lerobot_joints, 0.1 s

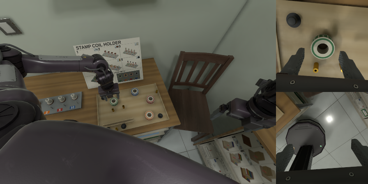R joints -35 129 36 131 -65 19 159, 372 -242 293, 0 0 -100, 0 -100 0, 110. L joints 69 66 -99 105 -65 -15 -19, 392 315 72, 0 0 -100, 57 -82 0, 66. Torso joints 849. Base. Head 22 58. Camera 120 26 725, 49 20 -85, 38 -93 0
{"right_j1.pos": -34.9, "right_j2.pos": 128.7, "right_j3.pos": 36.1, "right_j4.pos": 131.2, "right_j5.pos": -64.8, "right_j6.pos": 19.2, "right_j7.pos": 158.7, "right_grip.pos": 100, "left_j1.pos": 69.0, "left_j2.pos": 66.4, "left_j3.pos": -98.7, "left_j4.pos": 105.3, "left_j5.pos": -64.8, "left_j6.pos": -15.4, "left_j7.pos": -18.9, "left_grip.pos": 60, "t1.pos": 848.8, "forward.pos": 0.0, "left.pos": 0.0, "turn_left.pos": 0.0, "pan.pos": 22.1, "tilt.pos": 58.0}

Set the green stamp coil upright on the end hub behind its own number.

{"right_j1.pos": -34.8, "right_j2.pos": 128.7, "right_j3.pos": 36.1, "right_j4.pos": 131.3, "right_j5.pos": -64.8, "right_j6.pos": 19.2, "right_j7.pos": 158.7, "right_grip.pos": 100, "left_j1.pos": 67.4, "left_j2.pos": 65.2, "left_j3.pos": -99.2, "left_j4.pos": 103.8, "left_j5.pos": -62.6, "left_j6.pos": -16.1, "left_j7.pos": -19.7, "left_grip.pos": 60, "t1.pos": 848.9, "forward.pos": 0.0, "left.pos": 0.0, "turn_left.pos": 0.0, "pan.pos": 22.1, "tilt.pos": 58.0}
